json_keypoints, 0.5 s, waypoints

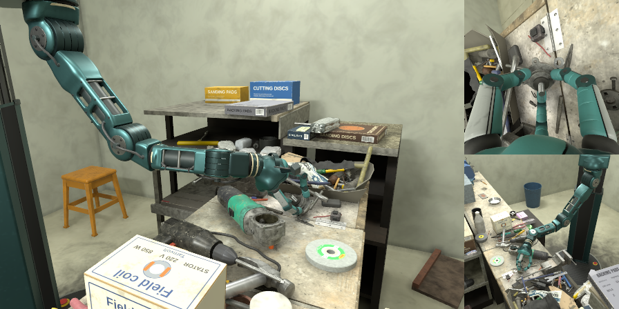R 634 -343 36, 66 -6 -75, -75 7 -66, 40, tips 0 -30 152, 23 13 152, -24 14 152. Camera 234 -980 368, 32 91 -26, 94 -34 -2
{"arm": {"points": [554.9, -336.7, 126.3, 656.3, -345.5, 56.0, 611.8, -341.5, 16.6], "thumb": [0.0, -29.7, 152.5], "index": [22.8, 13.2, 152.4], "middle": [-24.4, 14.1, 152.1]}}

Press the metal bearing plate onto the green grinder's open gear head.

{"arm": {"points": [555.0, -336.7, 126.2, 649.7, -344.8, 50.0, 618.6, -342.0, 22.4], "thumb": [0.0, 3.1, 136.7], "index": [-9.3, -6.0, 130.7], "middle": [10.1, -6.8, 130.2]}}
